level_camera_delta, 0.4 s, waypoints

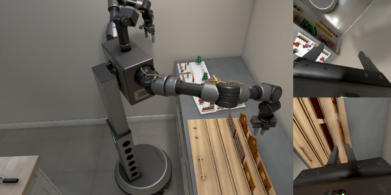R 520 991 732, 0 100 0, 100 0 -4, 24. L -57 856 1684, 0 100 0, -48 0 88, 110. Base. Camera 1189, -7 67 74, 100 10 0

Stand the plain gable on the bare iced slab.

R501596502501499501500 L500500501 B500500500
